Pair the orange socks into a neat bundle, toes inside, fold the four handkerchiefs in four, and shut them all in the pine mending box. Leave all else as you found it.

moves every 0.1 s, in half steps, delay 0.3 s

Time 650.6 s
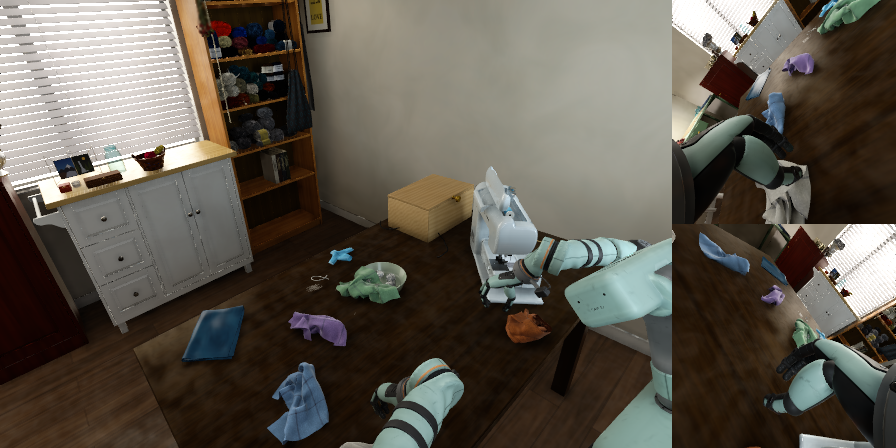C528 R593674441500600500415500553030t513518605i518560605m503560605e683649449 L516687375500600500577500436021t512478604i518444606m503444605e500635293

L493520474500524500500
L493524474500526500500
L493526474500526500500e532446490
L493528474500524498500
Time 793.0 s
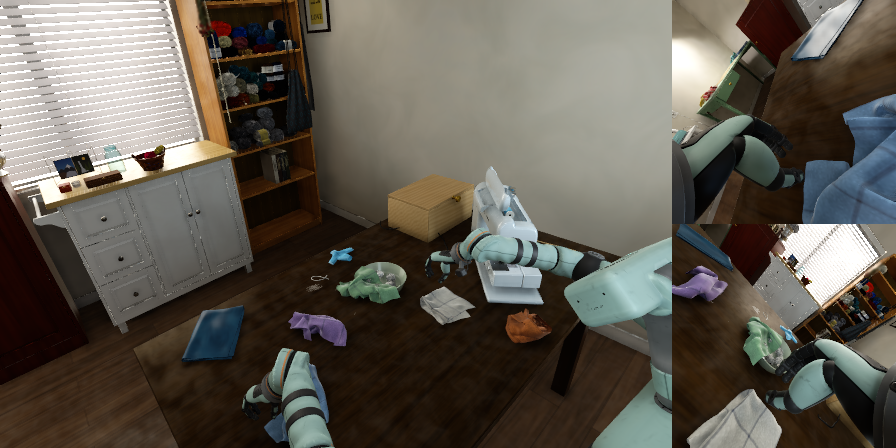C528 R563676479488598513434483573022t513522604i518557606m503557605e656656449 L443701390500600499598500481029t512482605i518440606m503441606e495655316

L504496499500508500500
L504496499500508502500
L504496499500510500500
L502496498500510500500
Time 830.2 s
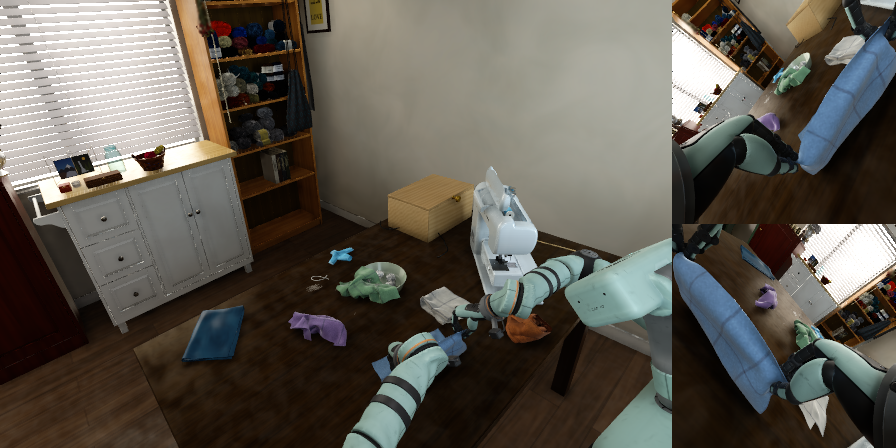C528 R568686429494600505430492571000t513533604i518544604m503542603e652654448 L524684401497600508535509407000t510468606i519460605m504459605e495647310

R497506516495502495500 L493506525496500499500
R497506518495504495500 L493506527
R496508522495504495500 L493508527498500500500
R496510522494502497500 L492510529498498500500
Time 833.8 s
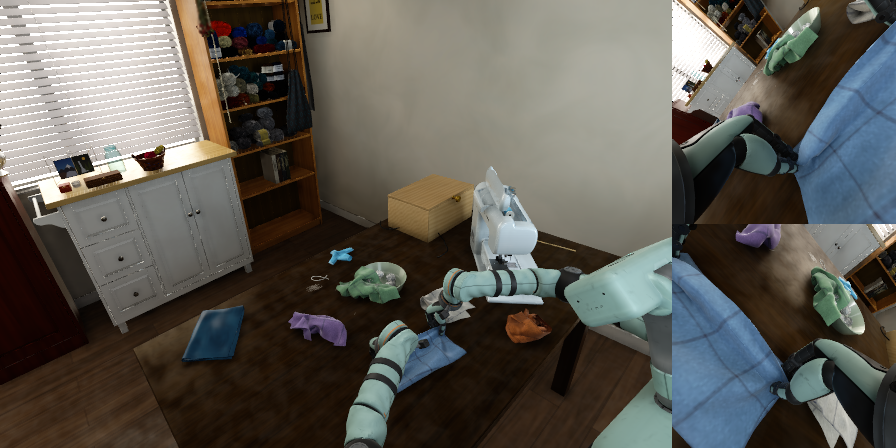C528 R561708455515597479443526578000t513534604i518544604m503542603e643664445 L516709428500600500548500412000t510468606i519460605m504459605e501666337

hold
hold
R502496500t500492500i500510501m500512503 L500498502t503486496i498505498m500501499
R500496502t500487500i499515501m500517503 L499498504t503497498i499495501m499493500
R500496502498500500500t500487500i499514501m500514502 L499498504t503509499i500484502m500485501
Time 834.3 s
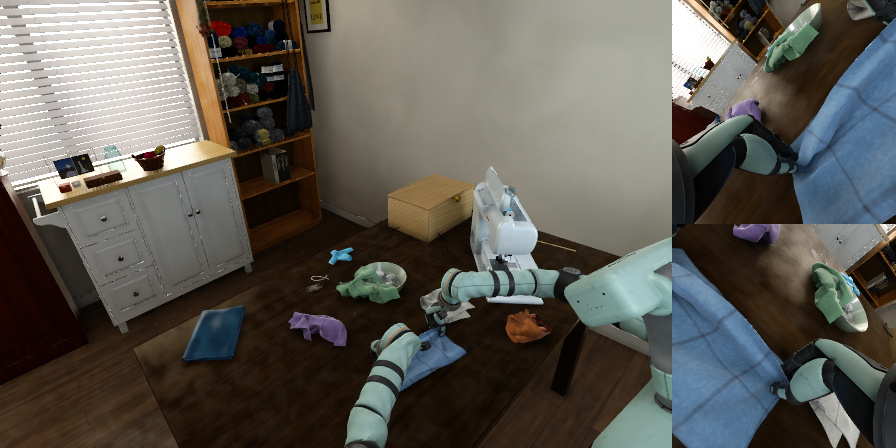C528 R561709455516596478445527579000t513534604i518544604m503542603e642664445 L516710427500600500549500413000t510468606i519460605m504459605e501667337

R500494502t500494500i500505500m500505500 L497498504t503514499i500481501m500482500
R500494502t500499500m500499500 L497496504t502515500i500482500
R500496502i500498500 L497496504t500508499i500490498
R500496502 L497496504t500503500i500496499
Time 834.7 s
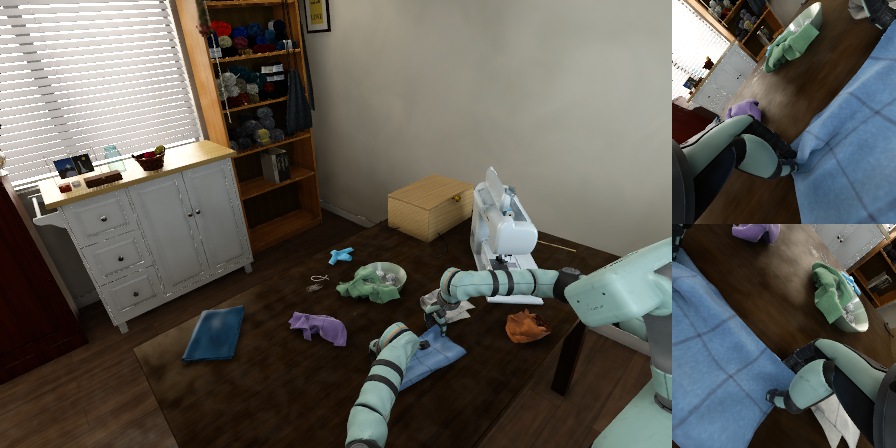C528 R561709456516596477445528578022t513522604i517558605m503557605e642664444 L516710428500600500549500413008t512471605i518452607m503449606e501667337

R500496502 L499496506
R500494502 L499496506
R500494502 L499496504
hold
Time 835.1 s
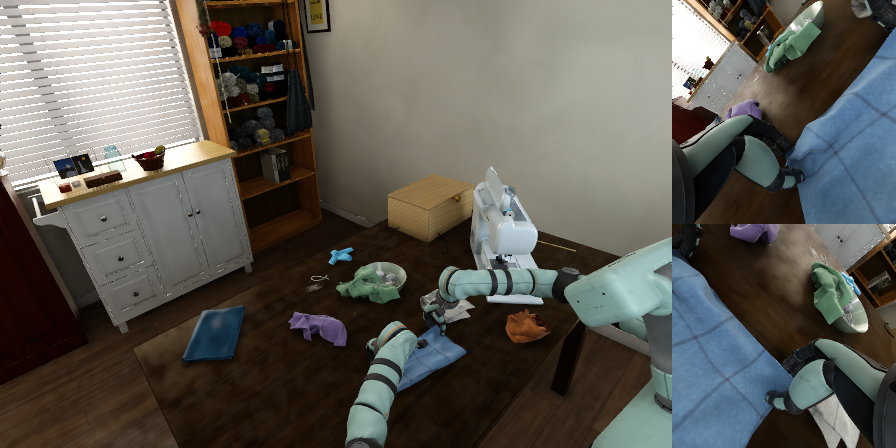C528 R560709456516596477445528578021t513522604i517556605m503556605e641664444 L515710430500600500549500413030t513482605i518439605m504439605e501667338

hold
hold
R502496502504500503500 L502492498
R501496504 L502486500
R501496504504500503500 L504482501
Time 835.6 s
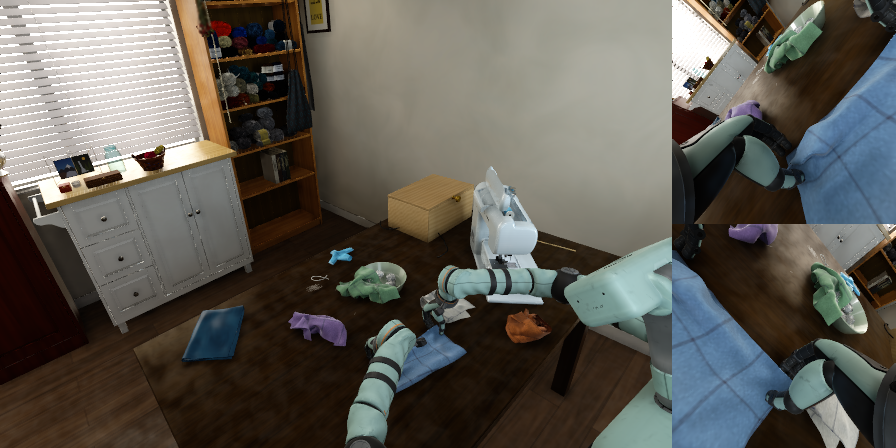C528 R560708457516596477445528578021t513522604i517556605m503556605e641664444 L514710431500600500549500413031t513482605i518439605m504439605e501667339

R499496504505500505500 L504482501
R501496506507500505500 L504484503
R501496506507500505500 L503486505
R498496508505500505500 L503488505
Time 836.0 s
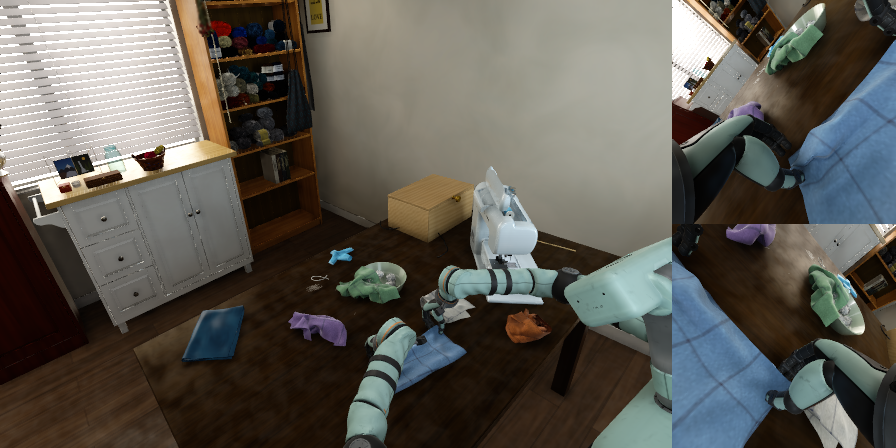C528 R559708458515597479444525579021t513522604i517556605m503556605e641664444 L514708431500600500549500413031t513482605i518439605m504439605e501666339

R500496508506502503500 L502490502
R500496508507502503500 L501494504
R500496510507500505500 L501496506
R500498510507500505500 L501496506
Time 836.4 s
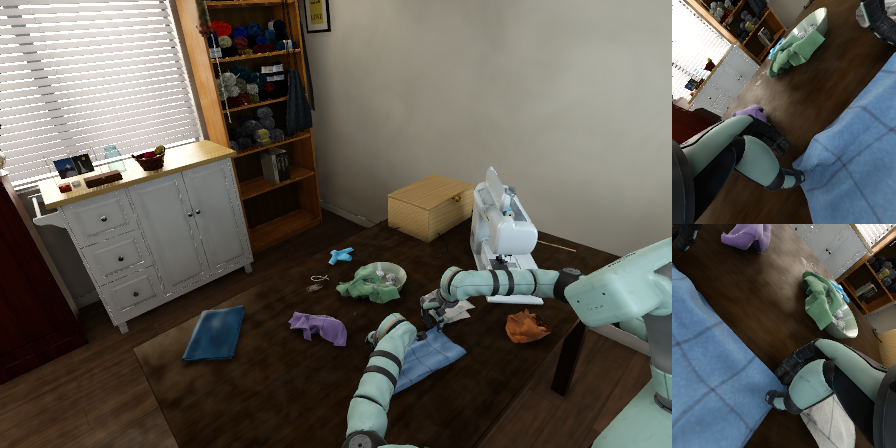C528 R559708460511598484443519580020t513522604i517556605m503556605e642665445 L515706432500600500549500413031t513482605i518439605m504439605e502665340

R500498510507500505500 L498496508
R498496510507500505500 L497496507
R498496510507500505500 L497496507
R498498510507500505500 L498498508
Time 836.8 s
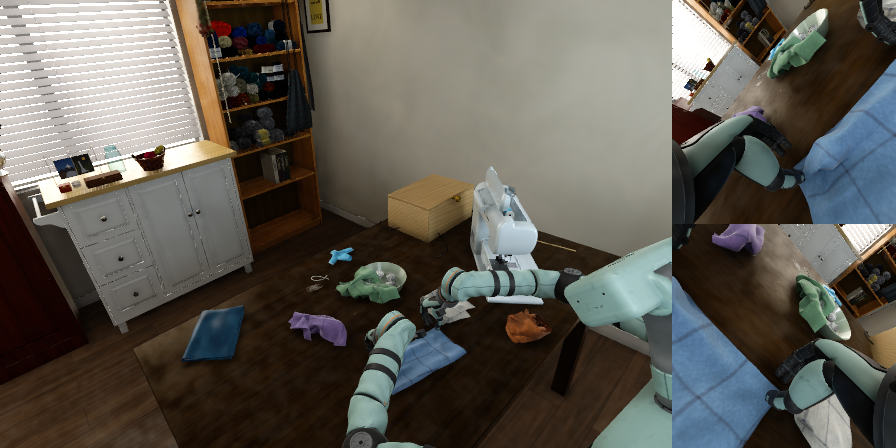C528 R558708463508599489443513581020t513522604i517556605m503556605e643665445 L514705433500600500549500413031t513482605i518439605m504439605e502665341

R500498508507500505500 L499502506
R500498508505500505500 L497508506
R498498508506500503500 L495512505
R499498506506500503500 L497512506
